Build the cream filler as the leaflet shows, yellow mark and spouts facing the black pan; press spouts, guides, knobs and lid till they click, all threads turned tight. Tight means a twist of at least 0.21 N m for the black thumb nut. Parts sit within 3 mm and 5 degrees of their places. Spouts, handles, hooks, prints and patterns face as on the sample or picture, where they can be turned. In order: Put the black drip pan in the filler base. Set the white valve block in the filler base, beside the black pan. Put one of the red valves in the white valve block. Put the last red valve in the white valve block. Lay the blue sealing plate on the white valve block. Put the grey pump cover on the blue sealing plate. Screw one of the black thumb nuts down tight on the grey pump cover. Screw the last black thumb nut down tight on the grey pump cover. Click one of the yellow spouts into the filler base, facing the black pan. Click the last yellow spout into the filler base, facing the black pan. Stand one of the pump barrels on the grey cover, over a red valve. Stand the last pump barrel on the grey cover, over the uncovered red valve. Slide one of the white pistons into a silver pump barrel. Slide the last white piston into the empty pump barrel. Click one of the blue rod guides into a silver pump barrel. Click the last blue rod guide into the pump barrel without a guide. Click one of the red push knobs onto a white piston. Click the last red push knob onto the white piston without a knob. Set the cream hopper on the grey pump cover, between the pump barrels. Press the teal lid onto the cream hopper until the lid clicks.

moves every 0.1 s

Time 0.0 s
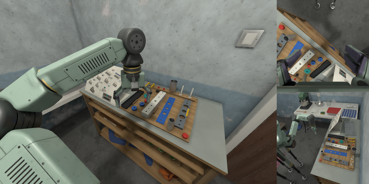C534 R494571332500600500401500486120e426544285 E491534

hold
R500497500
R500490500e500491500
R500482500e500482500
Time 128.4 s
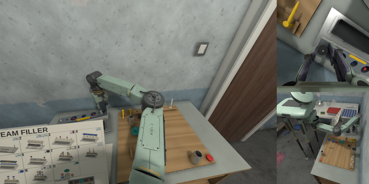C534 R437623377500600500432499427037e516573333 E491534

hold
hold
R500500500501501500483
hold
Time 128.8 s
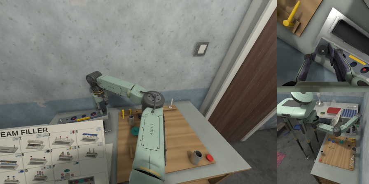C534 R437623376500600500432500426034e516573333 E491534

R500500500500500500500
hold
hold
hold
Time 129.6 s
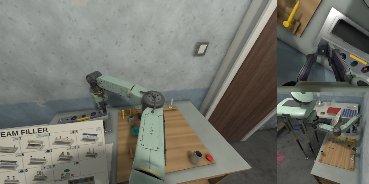C534 R437623377500600500428500431027e516573333 E491534

R500500500500546500500e500500500
R500500500500557500500
R500500500500559500500
R500500500500559500500
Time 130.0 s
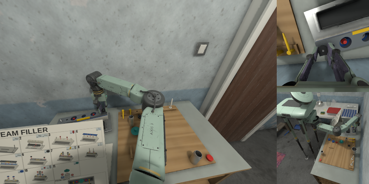C534 R437623376500600500400500508027e516572333 E491534

R500500500500558500500
R499500500500559500500
R499500500500558500500
R499500500500557500500
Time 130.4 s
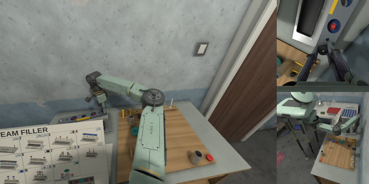C534 R437623376500600500443500582027e516570332 E491534

R500500500500558500500
R500500500500558500500
R500500500500559500500
R499500500500559500500e498497500
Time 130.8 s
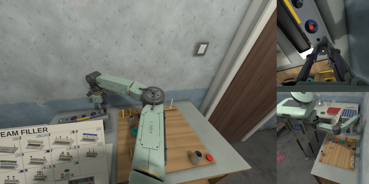C534 R437623376500600500526500597027e516567332 E491534

R499500500500558500500
R500500500500558500500
R500500500500558500500
R500500500500559500500
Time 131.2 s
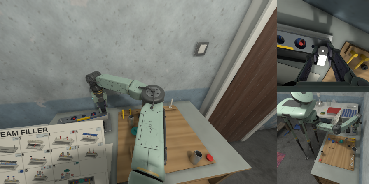C534 R437623376500600500591500542027e515565332 E491534

R500500500500558500500
R500500500500559500500
R500500500500557500500
R500500500500559500500
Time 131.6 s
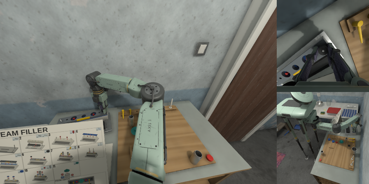C534 R437623377500600500590500457027e515561331 E491534

R500500500500558500500
R500500500500559500500
R500500500500558500500
R500500500500559500500e499492498
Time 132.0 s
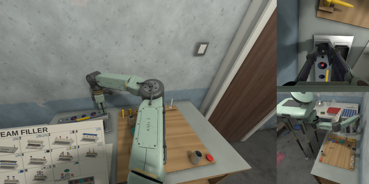C534 R437623377500600500534500406027e514557330 E491534

R500500500500554500500
R500500500500533500500
R500500500500513500500
hold
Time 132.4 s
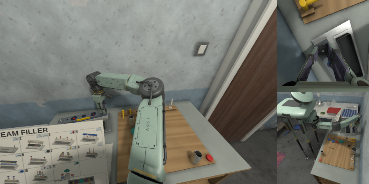C534 R437623377500600500482500402027e514555329 E491534

hold
R500500500500499500510
hold
hold
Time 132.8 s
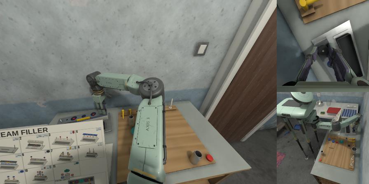C534 R437623377500600499483499401032e514555329 E491534

hold
R500500500500497500500
R500500500500477500500
R500500500500456500500
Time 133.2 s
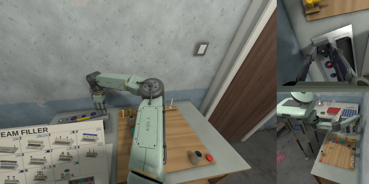C534 R437623377500600499506499400037e514556329 E491534

R500500500500447500500
R499500500500445500500
R500500500500445500500
R500500500500446500500
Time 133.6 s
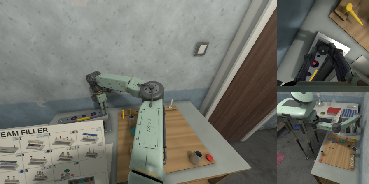C534 R437623377500600499578499437037e514560330 E491534

R500500500500446500500
R499500499500445500500
R500500499500445501500
R500500500500444501500
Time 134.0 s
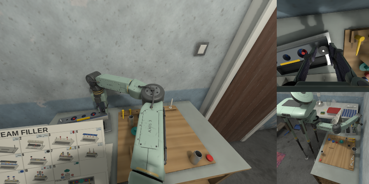C534 R437623376500600500599500514037e515563331 E491534

R501500500500445500500
R500500500500445500500
R500500499500444500500
R500500500500445500500
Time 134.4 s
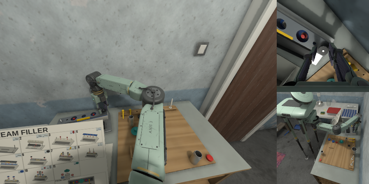C534 R437623376500600500556500583037e515566332 E491534

R500500500500445500500
R500500500500445500500
R501501500500445500500
R501500500500449500483
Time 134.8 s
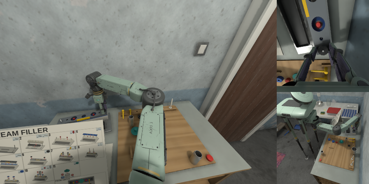C534 R437623376500600500487500599037e516568332 E491534

R500500500500468500500
R500500500500488500500
hold
R500500500500500500500
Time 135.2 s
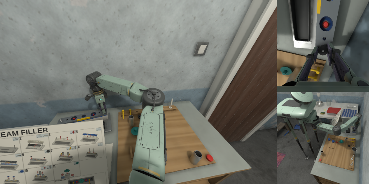C534 R437623376500600500460500591028e516569332 E491534

hold
hold
hold
R500500500500504500500
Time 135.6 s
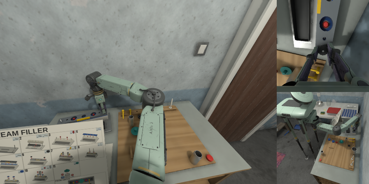C534 R437623376500600500459500591027e516569332 E491534

R500500500500523500500
R500500500500543500500
R500500500500552500500e499499500
R500500500500555500500
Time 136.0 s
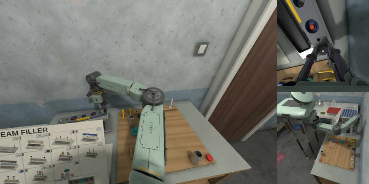C534 R437623376500600500521500598027e516568332 E491534

R500500500500554500500
R500500500500555500500
R500500500500554500500
R500500500500552500500
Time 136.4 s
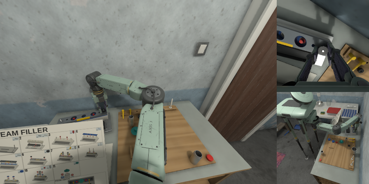C534 R437623376500600500586500551027e515566332 E491534

R500500500500542500500
R500500500500532500500
R500500500500527500500
R500500500500526500500
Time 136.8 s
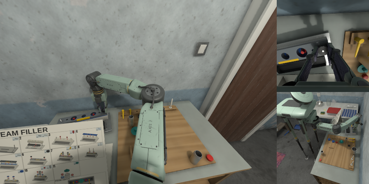C534 R437623377500600500600500509027e515563331 E491534

R500500500500525500500
R500500500500525500500
R500500500500525500500
R500500500500526500500
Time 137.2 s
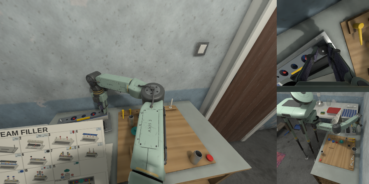C534 R437623377500600500594500466027e515562331 E491534

R500500500500526500500
R500500500500525500500
R500500500500519500500
R500500500500493500500
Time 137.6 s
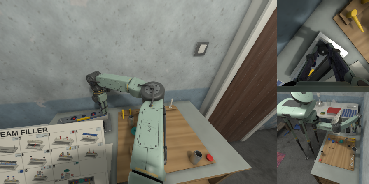C534 R437623377500600500581500441027e515560331 E491534

hold
R499500499
hold
hold
R499500499500505500500
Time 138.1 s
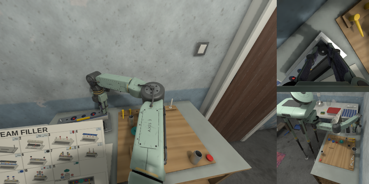C534 R437623377500600500587500450027e515560331 E491534

R499500499500510500500
hold
R499500499499503500500
hold
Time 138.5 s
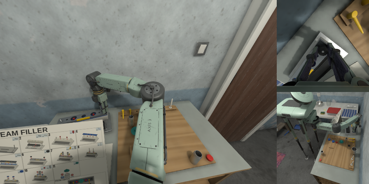C534 R437623377500600500582500443027e515560330 E491534

hold
R499500499500509501500
R499500499500515501500
R499500499500511500500
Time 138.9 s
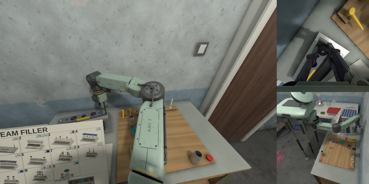C534 R437623377500600500575500434027e515560330 E491534

hold
hold
R498500499500502501511
hold
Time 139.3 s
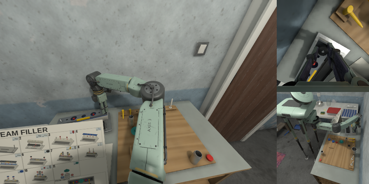C534 R437623377500600500573500432027e515559330 E491534

hold
R500500501
hold
hold
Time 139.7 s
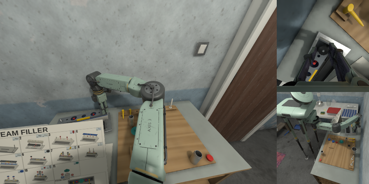C534 R437623377500600500572501431038e515559330 E491534

hold
R500491500
R502482500
R508474500
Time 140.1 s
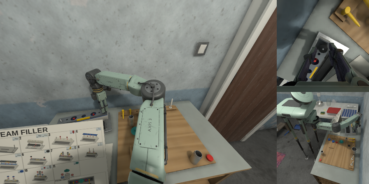C534 R437619377499600500572501431038e515558330 E491534

R516473500499499499504
R518483500499494500500
R518494500500489500500
R522502499500487500500
